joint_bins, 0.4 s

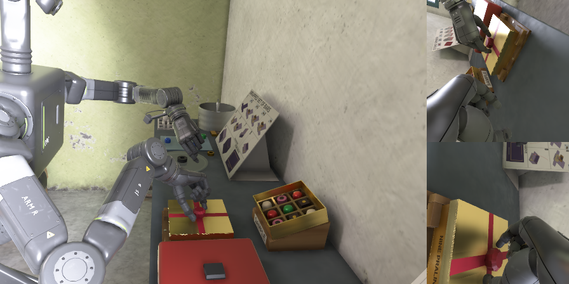R joints 51 40 -52 127 29 -81 1, 479 -130 68, 43 -31 -85, 59 81 0, 29, tips 14 16 124, 15 77 125, 6 44 73, -10 41 62, -22 40 57. L joints 75 54 -69 116 79 -52 -43, 497 129 113, 53 0 -85, 2 100 1, 19, tips 15 -23 124, 15 -71 126, 6 -43 74, -10 -40 66, -21 -39 60. Torso joints 232. Base. Camera 362 -855 542, 18 92 -35, 98 -16 8

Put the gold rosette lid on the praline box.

143 142 147 137 161 117 121 60 128 132 128 128 125 128 128 128 129 128 128 130 128 128 129 128 128 128 128 128 128 128 50 128 128 128 128 128 128 128 128 128 128 128 128 128 128 128 128 128 128 128
